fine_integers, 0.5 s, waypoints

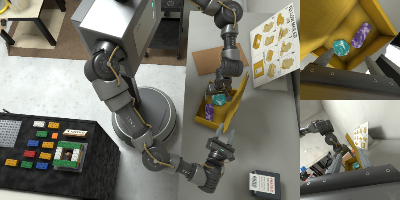R 581 -202 1051, 9 100 0, 94 -8 -32, 51. L 500 10 909, 3 -2 -100, -88 -47 -1, 96. Base. Camera 441 -594 2101, -21 36 -91, 93 36 -7
58132,-20237,105080,-13969,-9092,-10301,5054,50036,973,90897,26882,-16149,511,9584,0,0,0

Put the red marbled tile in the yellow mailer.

58143,-20161,105100,-13985,-9097,-10289,5054,51543,15022,90951,30471,-6599,1634,9584,2,0,-1
